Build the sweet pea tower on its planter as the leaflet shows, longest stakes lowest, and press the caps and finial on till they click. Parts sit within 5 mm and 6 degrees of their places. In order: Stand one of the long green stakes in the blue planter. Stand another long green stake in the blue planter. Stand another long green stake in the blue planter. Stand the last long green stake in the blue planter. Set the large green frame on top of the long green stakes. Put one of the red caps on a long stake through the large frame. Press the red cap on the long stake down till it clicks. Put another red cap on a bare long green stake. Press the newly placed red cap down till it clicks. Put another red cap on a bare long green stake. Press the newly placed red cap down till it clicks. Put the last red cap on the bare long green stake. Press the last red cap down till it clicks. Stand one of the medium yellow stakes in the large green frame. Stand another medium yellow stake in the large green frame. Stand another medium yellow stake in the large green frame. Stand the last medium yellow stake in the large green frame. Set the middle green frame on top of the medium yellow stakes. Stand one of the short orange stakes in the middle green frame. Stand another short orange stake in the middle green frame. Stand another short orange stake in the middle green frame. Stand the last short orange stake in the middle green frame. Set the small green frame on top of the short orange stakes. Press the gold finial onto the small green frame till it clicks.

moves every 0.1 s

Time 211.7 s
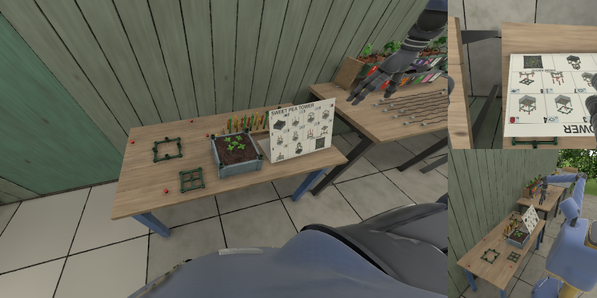C550 R662584398500600500403500477152t500408677i515590678m485590678e665470289

R499498499
R499497499
R499494498e501499503
R499490498e501495503
R499486499e501491503
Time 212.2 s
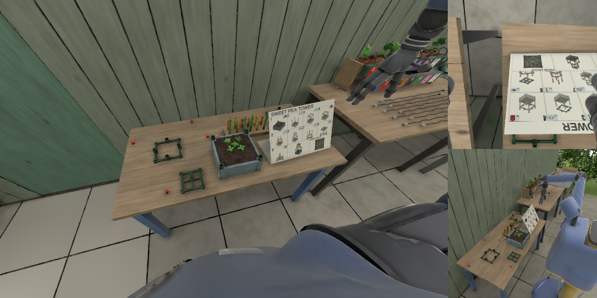C550 R662583398500600499403500477152t500408677i515590678m485590678e665470289

R499483499e501488504
R499480499e501484504
R499477498e501482503
R499473498e500480503
R499473499e499480503
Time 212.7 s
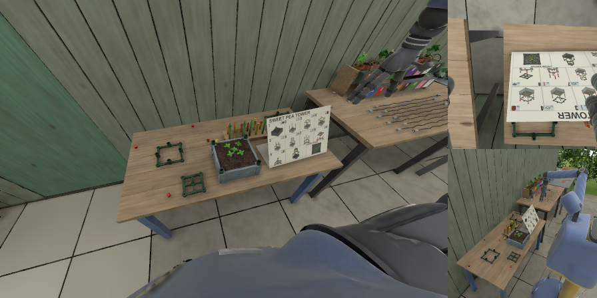C550 R662582398500600499403500477152t500408677i515590678m485590678e665471289

R499477499e500482504
R499480499e501484504
R499479499e501484503
R499479498e501484503
R499479498e501483503
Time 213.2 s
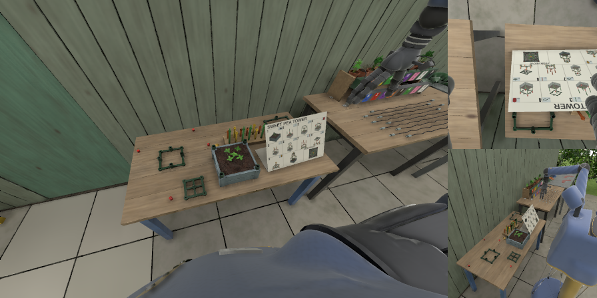C550 R662582398500600499403500477152t500408677i515590678m485590678e665470289

R499477498e501482504
R499476499e501482504
R499478499e501482504
R499478499e501482504
R499477498e500481503
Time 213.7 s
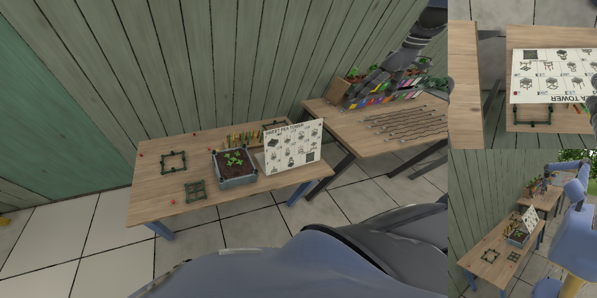C550 R662582398500600499403500477152t500408677i515590678m485590678e665470289

R499478498e500482503
R499478498e501484504
R499479499e501484504
R499479499e501483504
R499477498e501482504
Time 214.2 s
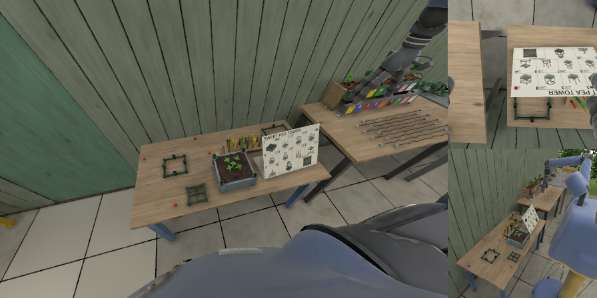C550 R662582398500600499403500477152t500408677i515590678m485590678e664470289

R499476498e501482503
R499478498e501483504
R499479499e501483504
R498478499e500482504
R498478498e500482504
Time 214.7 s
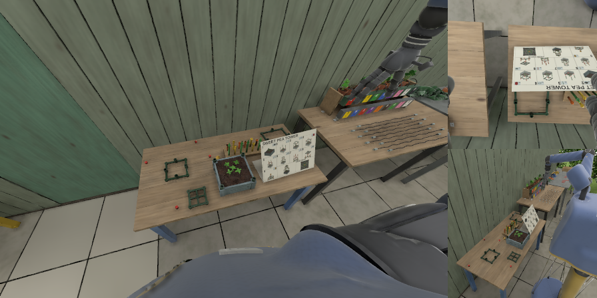C550 R662582398500600499403500477152t500408677i515590678m485590678e664470289

R499477498e501482504
R499477498e501482504
R499478498e501483504
R499478498e501483504
R499478499e501482504
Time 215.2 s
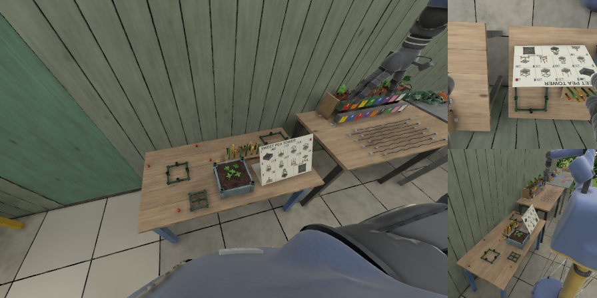C550 R662582397500600499403500477152t500408677i515590678m485590678e665470289

R499479499e501483505
R499483498e502485505
R499487498e502489504
R499491498e501495504
R499494498e501500504
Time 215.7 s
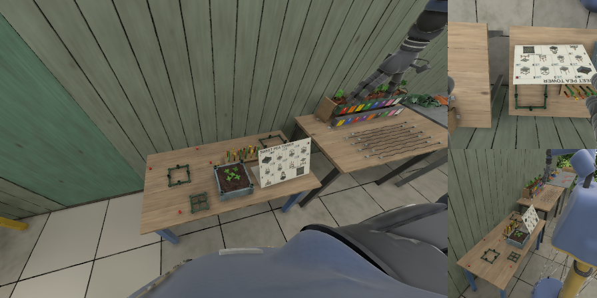C550 R662584397500600499403500477152t500408677i515590678m485590678e665470289

Re500502504
hold
hold
hold
hold
B503497502
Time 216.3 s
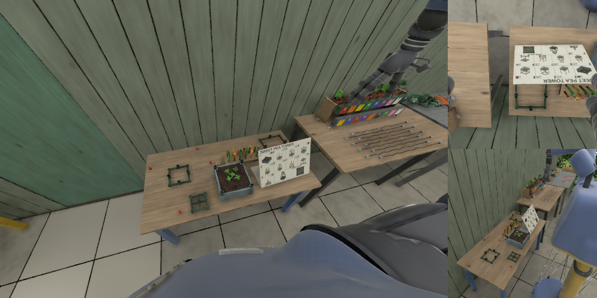C550 R662584397500600499403500477152t500408677i515590678m485590678e665470289

B508489505
B515481508
B520475512
R501502503 B523471514
B523471514
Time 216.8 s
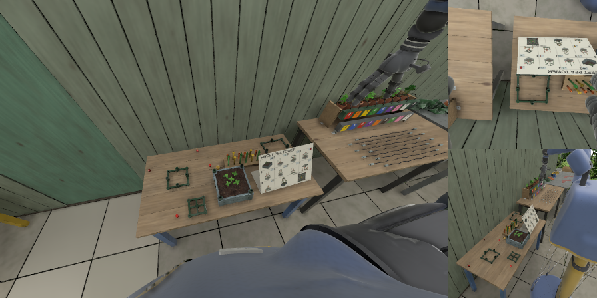C550 R663584398500600499403500477152t500408677i515590678m485590678e665470290

B520475511
B514482508
B507491505
hold
hold
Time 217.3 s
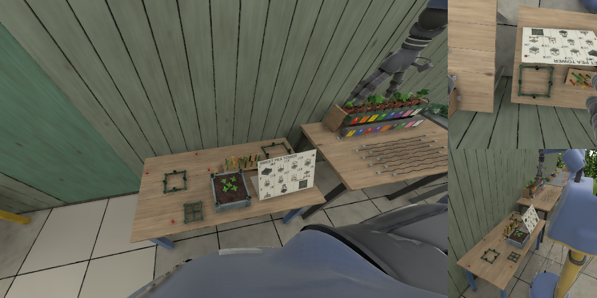C550 R661583396500600499403500477152t500408677i515590678m485590678e664469286

hold
hold
R502502502
hold
hold
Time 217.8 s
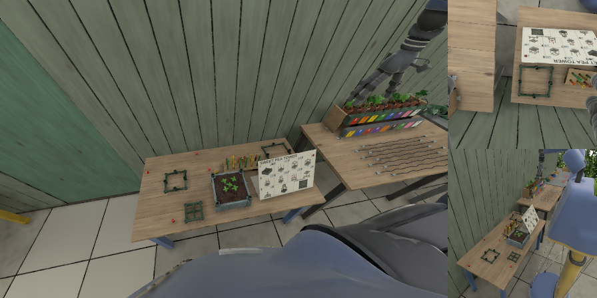C550 R662584397500600499403500477152t500408677i515590678m485590678e665470289

R498497495
R499498495501500501500
R501501497
R503503497500501501500
R504505497500501501500
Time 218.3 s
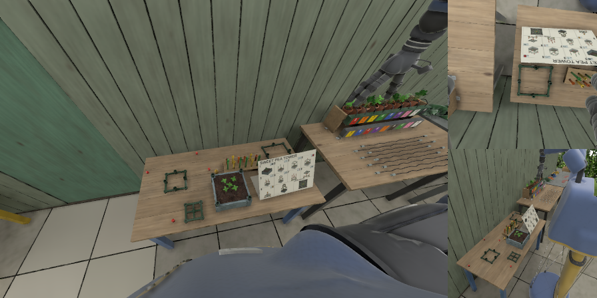C550 R663584397499600500403499477152t500408677i515590678m485590678e667471288

R504505496501501502500
R503505494501501502500
R503506494501501502500
R504507494501501502500
R504509494501501503500
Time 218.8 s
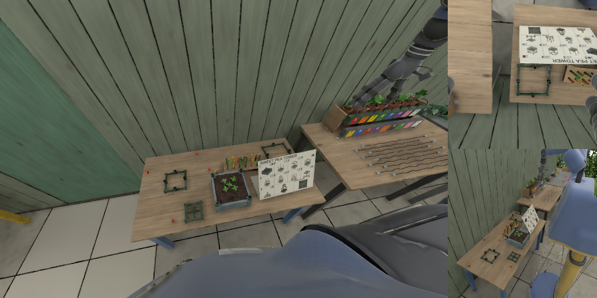C550 R666589395495600501402495479152t500408677i515590678m485590678e671476284

R504510494501501503500
R504512494501501503500
R503513493501501503500e514522495
R503514492501501503500
R503516492501501503500
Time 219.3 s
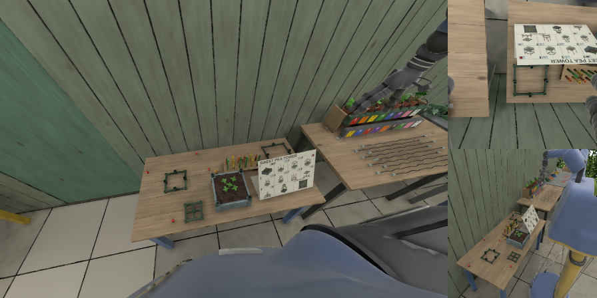C550 R668597392488599503402489481152t500408677i515590678m485590678e677485280

R502517493501501503500
R501519492501501503500e512524497
R500520491500501503500e513527497
R499522491500501503500e512527498
R498523492500502503500e511526498
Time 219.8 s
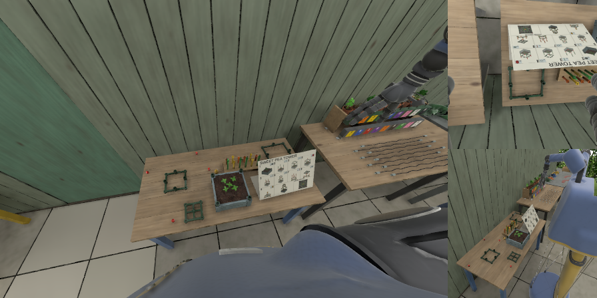C550 R669609388482598505403483483152t500408677i515590678m485590678e684497276

R496524491499502503500e511528498
R494525491499501503500e510528500
R492526491499500503500e509528501
R491527492499500503500e509530501
R488528492499500503500e508530502
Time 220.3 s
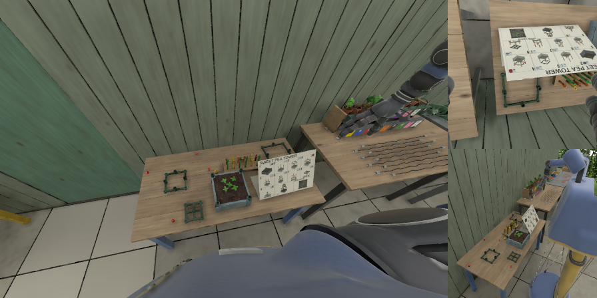C550 R666624384476597503404477485152t500408677i515590678m485590678e689511274

R485528493499500502500e507531504
R484527494499500502500e506532506
R482528495499499503500e505533508
R479528496499499503500e504532508
R476528497499498503500e503533510
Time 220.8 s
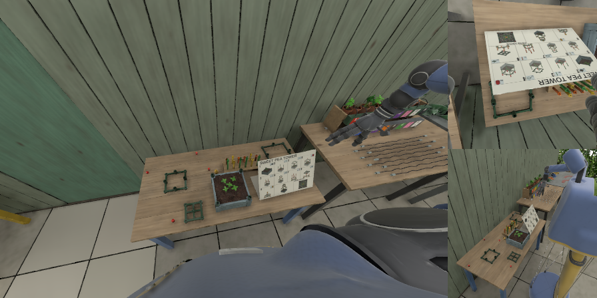C550 R656641382471596501405471485152t500408677i515590678m485590678e692527276

R474527498499498502500e502532511
R473526499499498502500e501531512
R470525499499497502500e500531513
R469523500499497502500e499529515
R467522500499496502500e497528517
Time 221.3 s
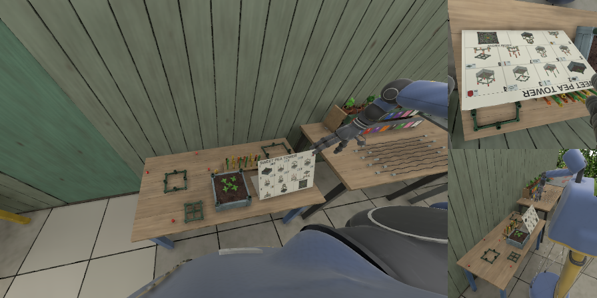C550 R641656382467594497408467481152t500408677i515590678m485590678e692543282

R466520502499496502500
R464520502499496502500
R464518503500495501500
R463516504500495501500e493523521
R462514504500495501500e491521524
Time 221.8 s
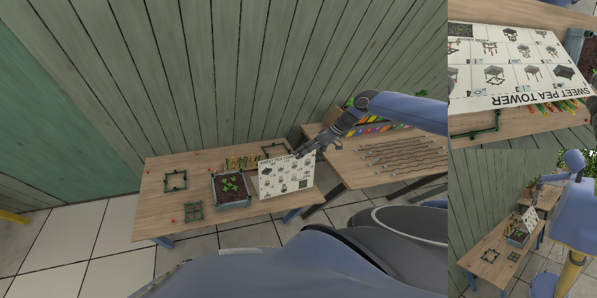C550 R622668384464593492411464474152t500408677i515590678m485590678e689556292

R460513504500494501500e490519525
R460512504500494500500e488517527
R461509505501493500500e488515525
R462508504501493499500e487513526
R464506503501494499500e487510526
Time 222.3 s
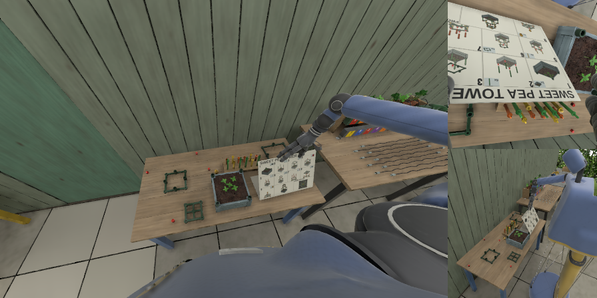C550 R601675387466593489415464463152t500408677i515590678m485590678e683564306

R465503504501494499500e486508526
R465503504501494499500e485509526
R466502504501493498500e485506525
R468501504502493498500e484502527
R469499504502494498500e485501524
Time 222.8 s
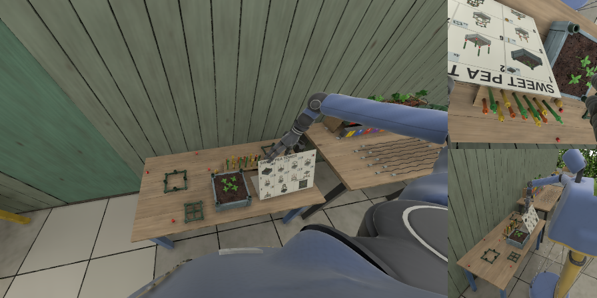C550 R583677389470594486419467451152t500408677i515590678m485590678e675567320

R471498504502494498500e484501524
R473498503502493498500e484500523
R474497503502493497500e484496523
R476496504502494497500e484495522
R477495504503494497500e484495521
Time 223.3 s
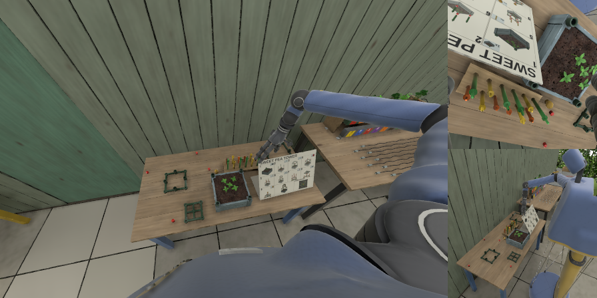C550 R569676392476596487424473441152t500408677i515590678m485590678e666566333

R479495503503494497500e484494520
R481494503503495497500e485491519
R482494503503495496500e485492518
R484494503503495496500e484494518
R485493504502495497500e485489517
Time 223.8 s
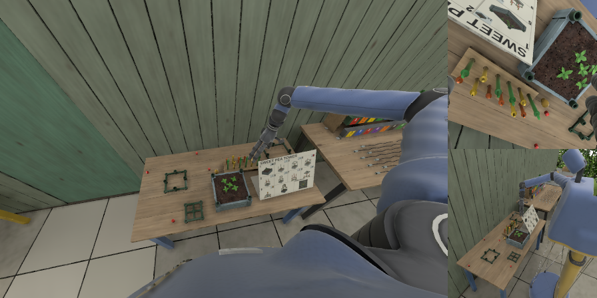C550 R559674395484598490430481432152t500408677i515590678m485590678e658561344

R487493504502495497500e486490515
R488493503503495496500e486492514
R489493502503496496500e487490513
R490493502503496497500e489489511
R491493503502496497500e488490511
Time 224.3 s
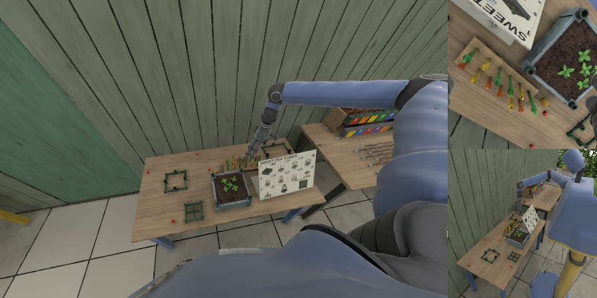C550 R554672397490599493434488425152t500408677i515590678m485590678e650555352

R492493503502497497500e489491510
R493494503502497497500e490491508
R494494502502497497500e492493507
R495493502502498498500e493491507
R495495501502498498500e495494506
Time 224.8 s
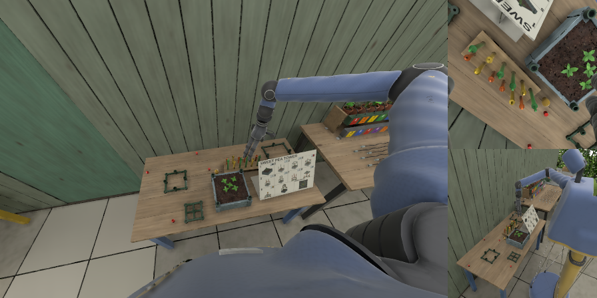C550 R550669399496600496439494421152t500408677i515590678m485590678e645550357

R495493502502498498500e494493506
R497496501502498498500
R497496501501498498500
R498497500501499498500
R498496500e497495502
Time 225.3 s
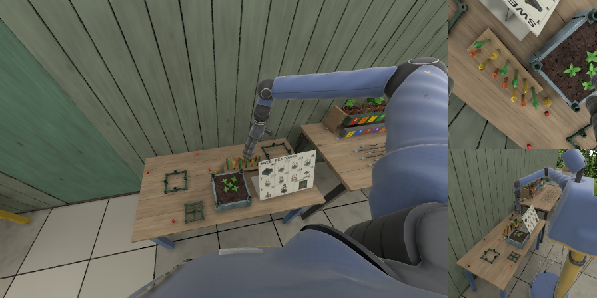C550 R549668401499600499442499419152t500408677i515590678m485590678e642548359

Re498495501
R498497499500499500500
hold
hold
hold
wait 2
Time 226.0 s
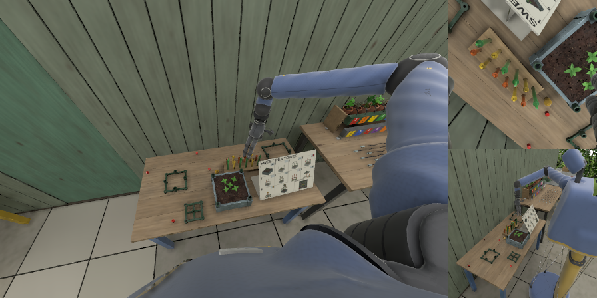C550 R549667401500600499442499418152t500408677i515590678m485590678e641545359

R498497498
hold
hold
hold
R499503500t500508500i500492500m500492500
R499510503501499499500t500512500i500488500m500488500
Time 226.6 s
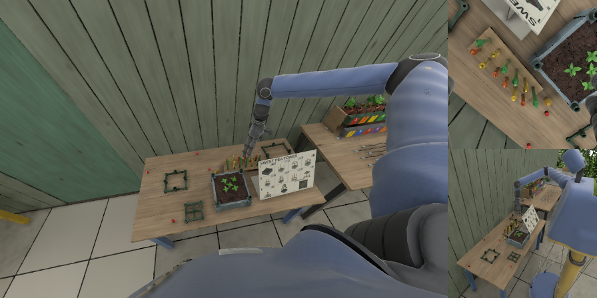C550 R548667401500600499442499418152t500410677i515588678m485588678e641546360

R499520508501498499500t500511500i500489500m500489500
R499529512500497500500t500509499i500490499m500490499
R499537514500496500500t500507500i500489500m500489500e487517509
R498540516501495500500t500506500i500489500m500489500
R498541517502495500500t500506500i500488500m500488500
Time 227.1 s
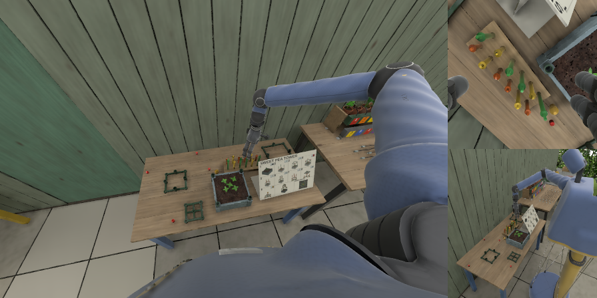C550 R548685409501600499448500415121t500426677i515569678m485569678e634553364

R498542515501496499500t500507500i500489500m500489500
R499538513501497499500t500507500i500489500m500489500
R498532511502497500500t500508500i500489500m500489500e487518506
R499522506t500509500i500488500m500488500e493510503
R499513501t500509500i500488500m500488500e495508502
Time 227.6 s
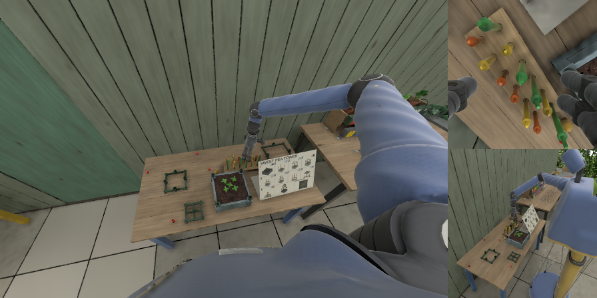C550 R548705416502600500453501412093t500437677i515552678m485552678e627563368

R500505499t500509500i500488500m500488500e499505500
Rt500509500i500488500m500488500e501503499
R499498499t500509500i500488500m500488500
Rt500511500i500488500m500488500
Rt500511500i500487500m500487500
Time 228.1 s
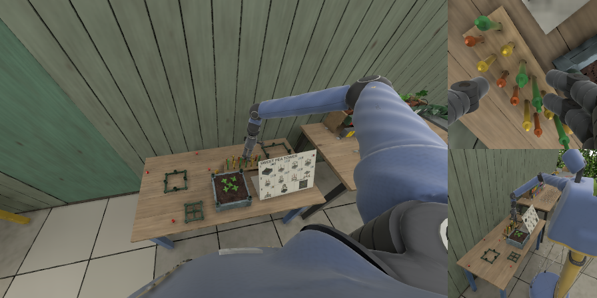C550 R548706416501600501453501412061t500451677i515534678m485534678e626564368

Rt500512500i500494500m500494500
Rt500512500i500494500m500494500
Rt500513500
Rt500505500i500499500m500499500
Rt500510497i500491498m500491498
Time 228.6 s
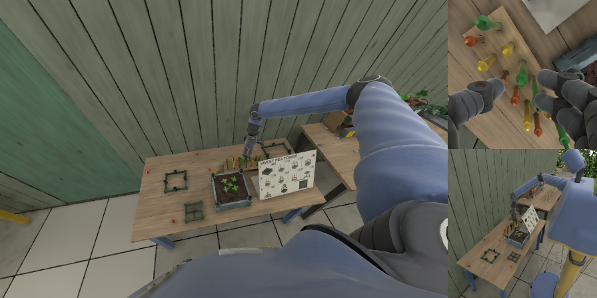C550 R548706416501600501453501412034t500469677i515525678m485525678e627564368

Rt500505500i500499500m500499500
hold
Rt500501501
hold
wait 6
R500503499499499500500
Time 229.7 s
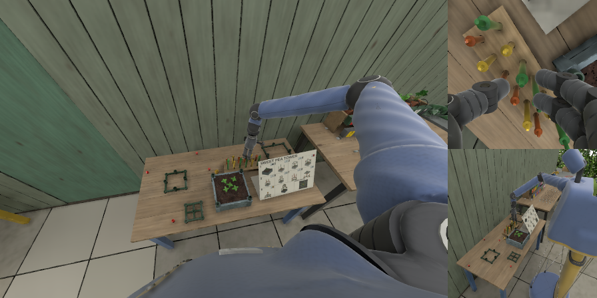C550 R548706416501600501453501412028t500474677i515524678m485524678e626564368

R500508499
R500515499
R500522499
R500525499
R499523499
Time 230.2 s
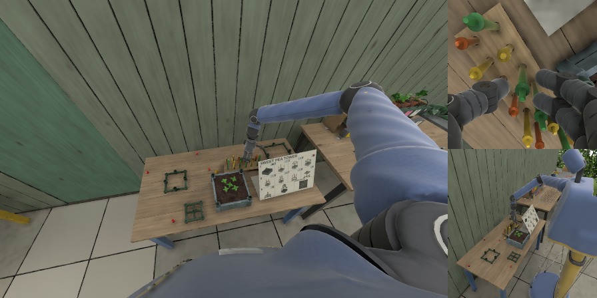C550 R548717416501600500454500411028t500474677i515524678m485524678e624570369

R499517499
R499510499
R500504498
hold
hold
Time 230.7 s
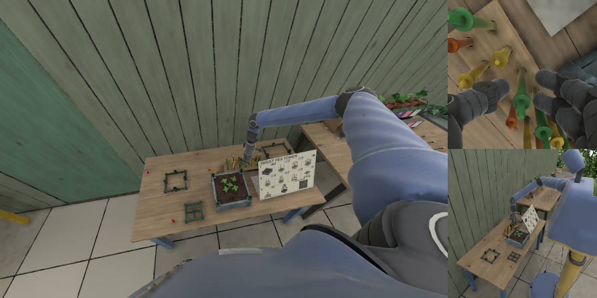C550 R548723416501600500454500411028t500474677i515524678m485524678e622574369

hold
hold
Rt500511500m500489500
Rt500512500m500487500
hold
hold
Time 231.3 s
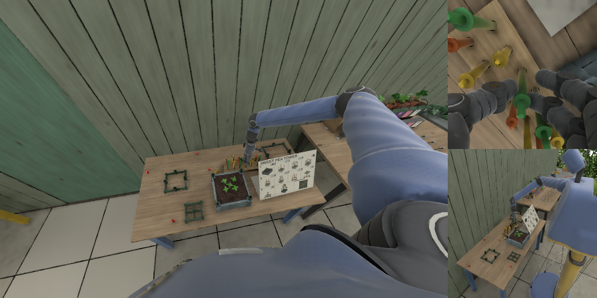C550 R548723416501600500454501411013t500484677i515524678m485514679e622574369

Rt500504500m500494499
Rt500505499m500491498
Rt500507498m500488497
Rt500508497m500486495
Rt500509496m500485493
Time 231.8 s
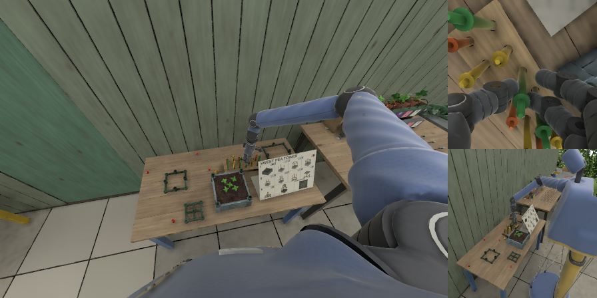C550 R548722416501600500454501411011t500485678i515524678m485512680e622574369

Rt500510495m500485492
hold
hold
R499492499
R499483499
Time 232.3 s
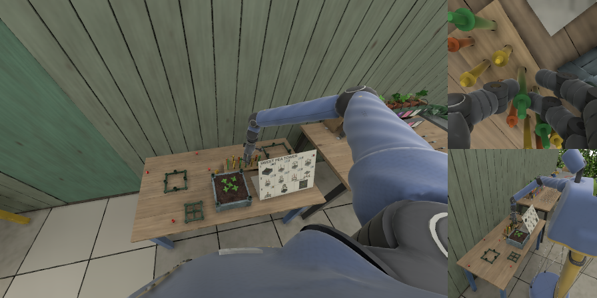C550 R548721416501600500454501411010t500485677i515524678m485512678e623573369

R498470497e507484499
R496459493e507478500
R492453488e508477499
R488452482499500500500e508479498
R484455475e505481499
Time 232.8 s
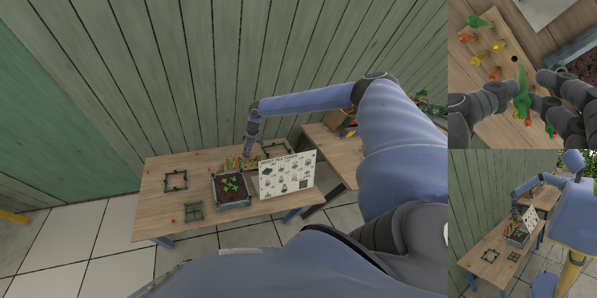C550 R544698410501600500453501411010t500485676i515524678m485512678e628561367

R480460470e502485500
R477466465e500487501
R475472462
R473477459
R471481457
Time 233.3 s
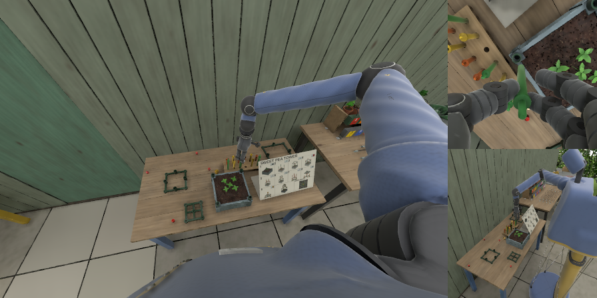C550 R531682390501600500454501411010t500485676i515524678m485512678e627554368

R471487456
R471492456e481501510
R470498455e479504511
R470502455e475506512
R470504455e467496515
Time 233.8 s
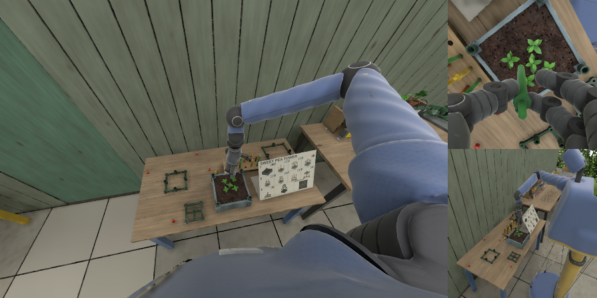C550 R515681366501600500454500411010t500485676i515524678m485512678e615556375

R470506454e461496516
R471505455e463503514
R472506455
R473504459
R476506464
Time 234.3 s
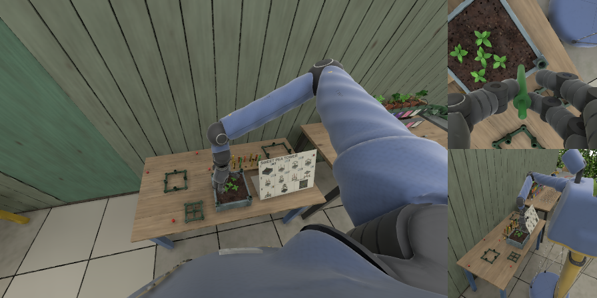C550 R500683343501600500454500411010t500485676i515524678m485512678e592557383

R481512470
R486518478
R492518487500500501500
R496514494e499509499
R499508497e503504499
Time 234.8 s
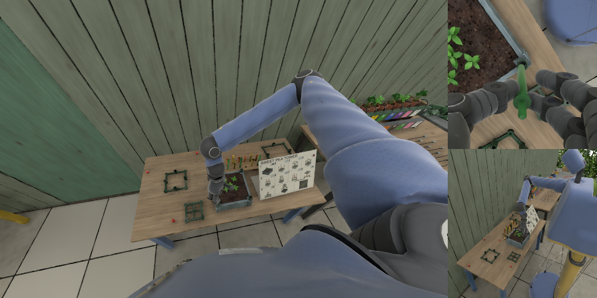C550 R495693335501600500454500411010t500485676i515524678m485512678e580566385

Re505502499
hold
hold
hold
R500500499
R500501499499500501500
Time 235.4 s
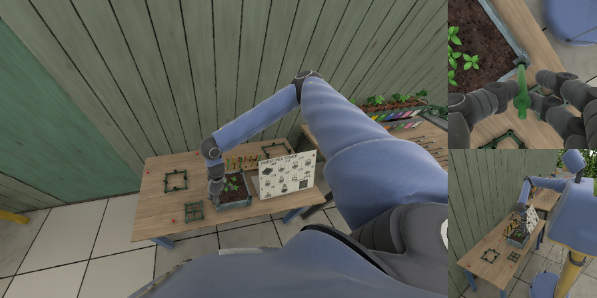C550 R495693335500600500454500411010t500485676i515524678m485512678e581567385

R500502499
R500502499
R499503499
R499504499
R499504498
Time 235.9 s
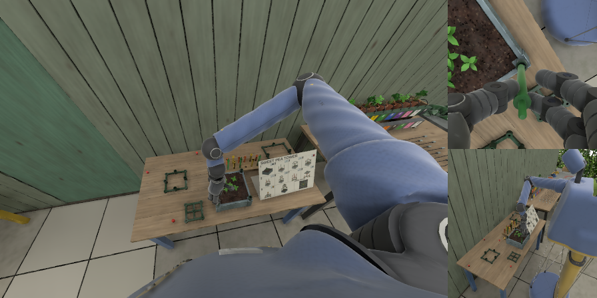C550 R495695335499600499454499411010t500485676i515524678m485512678e582568384

R499504498
R500504499
R500504499
R499504499
R499504499
